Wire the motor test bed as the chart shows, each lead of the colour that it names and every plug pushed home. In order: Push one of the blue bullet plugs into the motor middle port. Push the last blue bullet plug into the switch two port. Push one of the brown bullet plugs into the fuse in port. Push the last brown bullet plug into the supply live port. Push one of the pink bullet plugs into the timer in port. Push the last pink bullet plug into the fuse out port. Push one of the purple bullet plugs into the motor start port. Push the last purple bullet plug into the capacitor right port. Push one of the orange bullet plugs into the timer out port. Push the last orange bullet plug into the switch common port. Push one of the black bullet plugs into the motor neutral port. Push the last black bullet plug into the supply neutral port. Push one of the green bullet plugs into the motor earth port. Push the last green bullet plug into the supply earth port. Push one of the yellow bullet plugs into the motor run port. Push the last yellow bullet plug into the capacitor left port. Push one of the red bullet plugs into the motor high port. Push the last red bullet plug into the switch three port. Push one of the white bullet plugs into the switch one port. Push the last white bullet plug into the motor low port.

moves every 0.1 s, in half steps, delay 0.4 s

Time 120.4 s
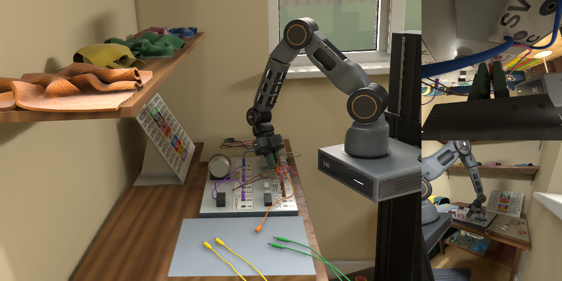C517 R550649637521584450590503543009e574533641

hold
R502500501
hold
R507498504
R514498507
R518500509
R518500509
R518500509
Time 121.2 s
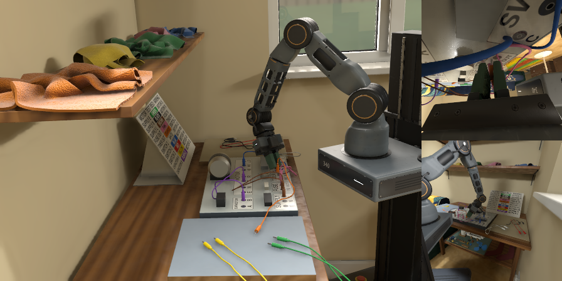C517 R550649637521584450590503543009e574533641

R518500509
R516500508
R514500507
R502498501
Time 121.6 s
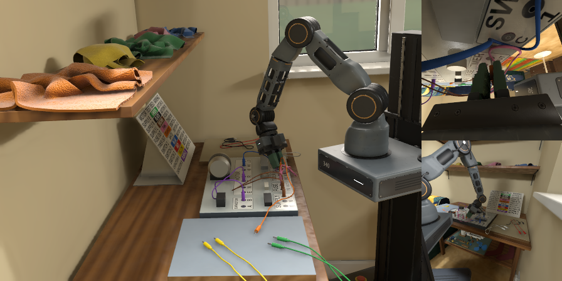C517 R553649638521584450590503543009e576532642

R486496493
R477494488
R477494488
R486496493499500502500
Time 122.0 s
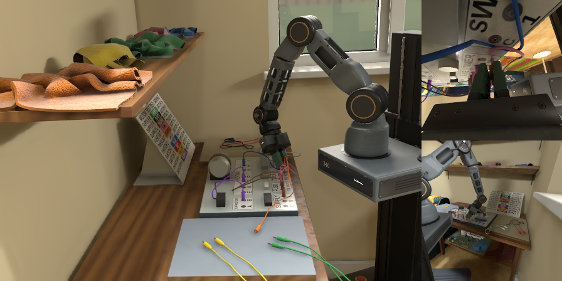C517 R556649640521584450590503543009e578532643

hold
hold
hold
R500502500
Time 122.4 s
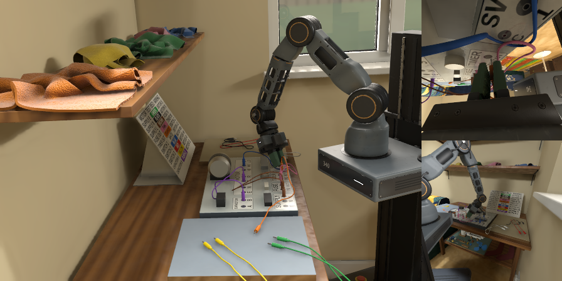C517 R553648638521584451590503543009e576532641

hold
R500504500
R500506500
R500510500
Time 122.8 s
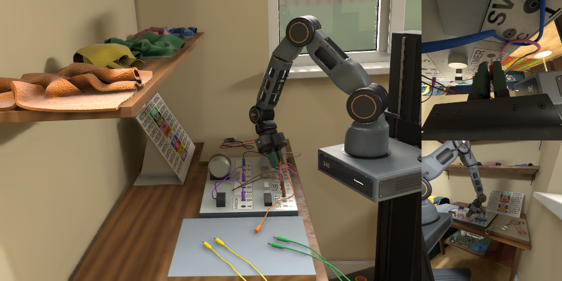C517 R552648638521584450590503543009e576532641

R500512500
hold
R500504500
hold
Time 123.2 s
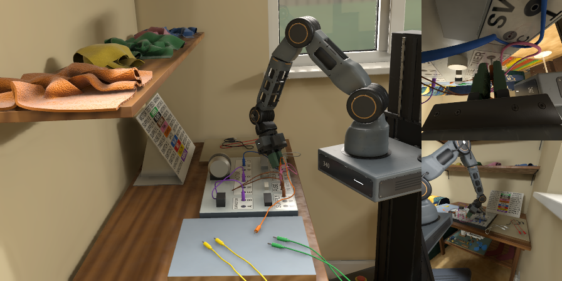C517 R552649638521584450590503543009e576532641

hold
R500508500
R500516500
R500522500
R500520500
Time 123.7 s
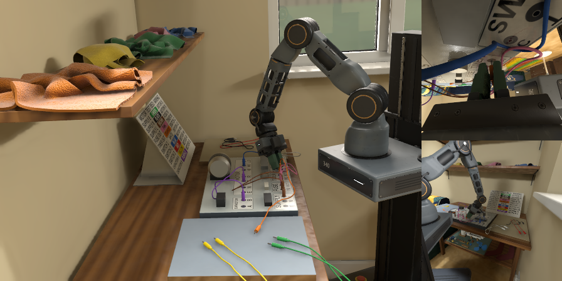C517 R552650638521584450590503543009e575533642

R500518500
hold
hold
hold
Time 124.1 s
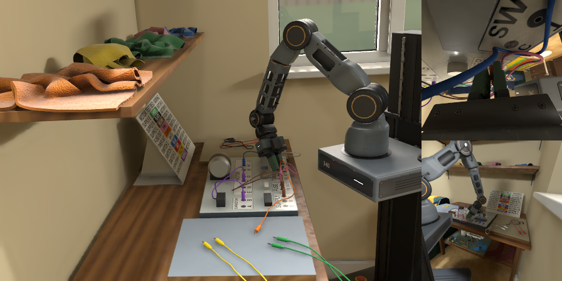C517 R552652638521584449590503543009e574535643

hold
R500506500
R500500500504500500510
R500500500503500499508
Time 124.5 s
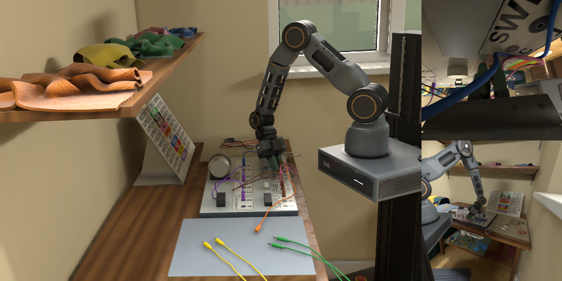C517 R552653638521583449590503543009e573536643

hold
hold
hold
hold
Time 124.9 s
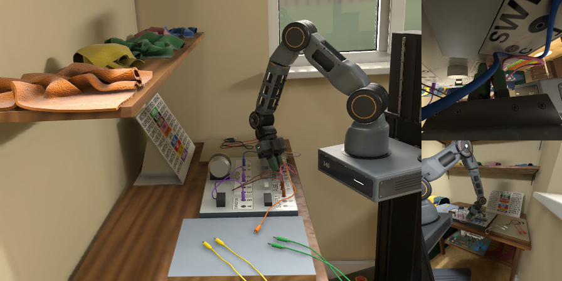C517 R552653638521584450590503543009e573535643

R499496502
R495478515
R489460528499502502500
R482448518499514502500
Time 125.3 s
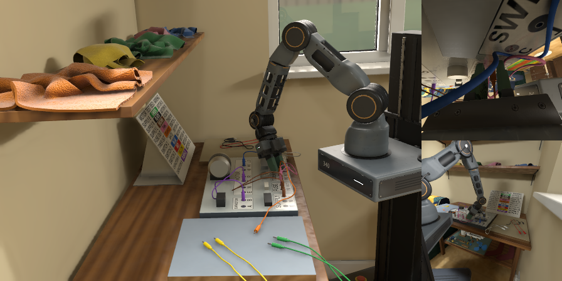C517 R552653638522584450590503543017e573535643

R478450496498528499500
R475458474498536499500
R477470464496538500500
R478478458496538500500
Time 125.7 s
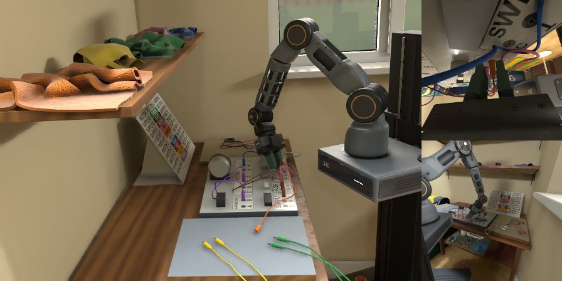C517 R551648641521584450590503543017e576533643

R477480455496538498500
R478482454496538498500
R478482454494538499516
R478482454494538499500
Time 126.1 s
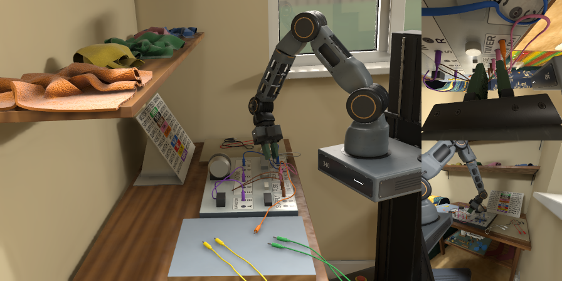C517 R546640637508583445598504521017e581528639

R478484454496538498500
R479484452496538498500
R480484450496538498500
R479484452495538497500
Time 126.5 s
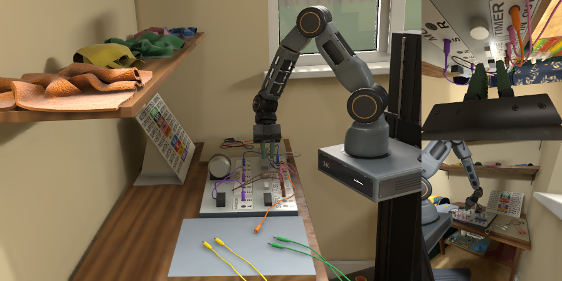C517 R542636628494581442600503493017e584524634

R481486453495538497500
R481486453495538497500
R483486454495538497500
R483486454495538497500
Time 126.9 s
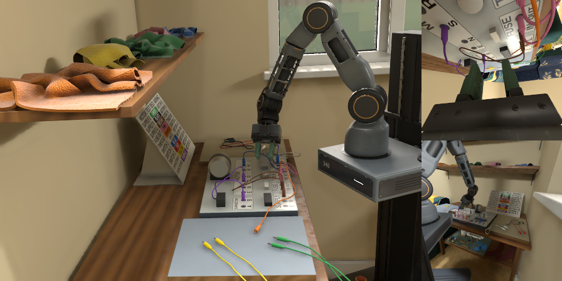C517 R537632618479580444594501466033e588520628

R482488455496536496500
R485488454496536496500
R485488454496538496500
R489490454494538495500
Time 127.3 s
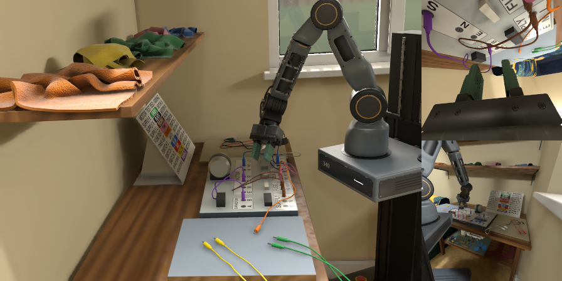C517 R533629608465578448581497442033e591517622

R490492457492536494500
R492494458492536494500
R494496459493536492500
R496496458493536492500
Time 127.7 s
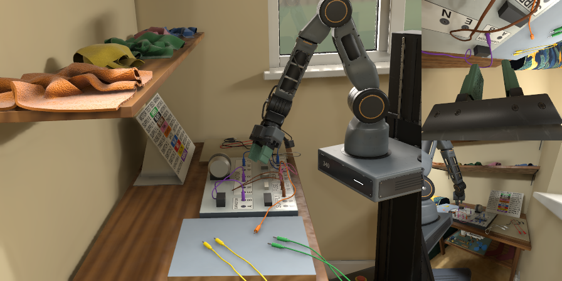C517 R530627598455578457562493422033e595515616

R495498460492534489500
R497500461490534488500
R498500463490534488500
R500498464491534487500
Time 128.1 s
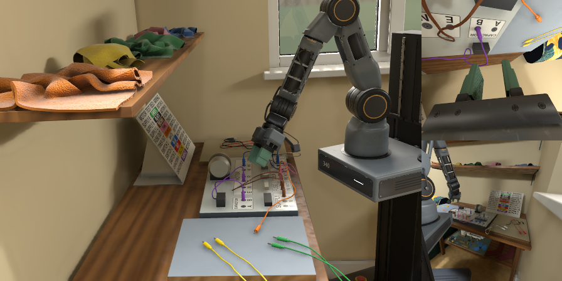C517 R528626589448578465539485409033e597515611

R500498464489534486500
R499500466487534485500
R500500464486532484500
R502500465486530484500
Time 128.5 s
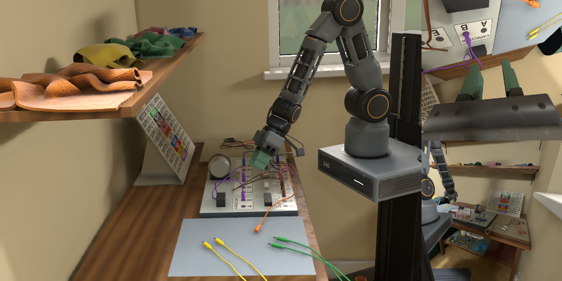C517 R527625581447580473514477404033e598515606

R502502465485530481500
R501502467485530481500
R500502469482528482500
R500500469480526481500
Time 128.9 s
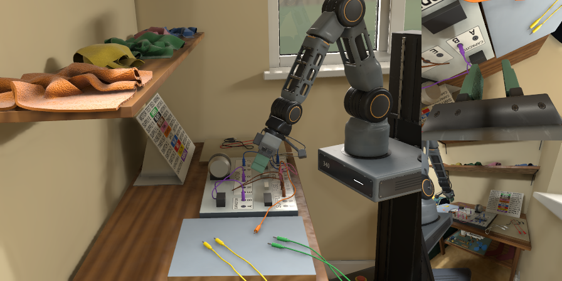C517 R527625573450584478488468406033e598515603

R499500470480526481500
R499502470478526480500
R501500471478524480500
R500502473478524482500
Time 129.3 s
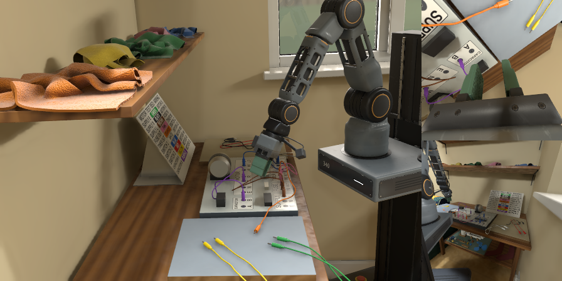C517 R527625567457588478463461415033e596516600

R497502474478524482500
R497504474476524481500
R499504475476524481500
R500506478476524481500
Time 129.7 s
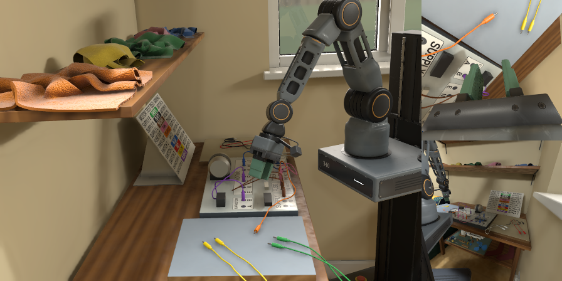C517 R527626560465589472443456430033e594517599

R498504477476524481500
R497506479476522481500
R497508479476522481500
R498508481476522481500
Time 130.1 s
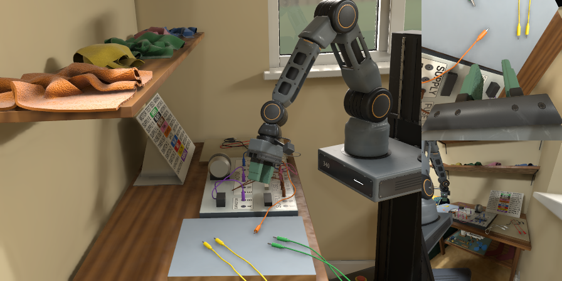C517 R527627555471588463427454449033e591519598

R498510481475524483500
R498510481475524483500
R497512483475522483500
R496514485475522483500
